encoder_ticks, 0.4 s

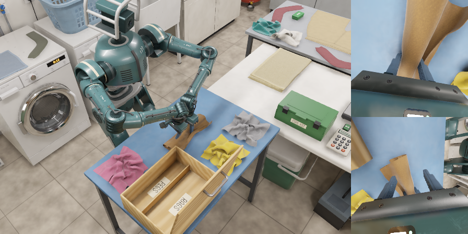R joints 89 21 -100 88 107 -87 -23, 408 -52 910, -33 1 -94, -94 2 33, 70. L joints 79 27 -104 102 76 -73 -12, 405 78 817, 0 0 -100, 100 -1 0, 44. Torso joints 397. Base. Camera 1140 -798 2084, -48 51 -72, 75 66 -4
3055,2283,910,3049,3268,1062,1784,70,2949,2360,861,3212,2915,1213,1908,44,397,0,0,2048

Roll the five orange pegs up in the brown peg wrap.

3055,2283,910,3049,3268,1062,1784,70,2949,2360,861,3211,2915,1213,1907,35,397,0,0,2048
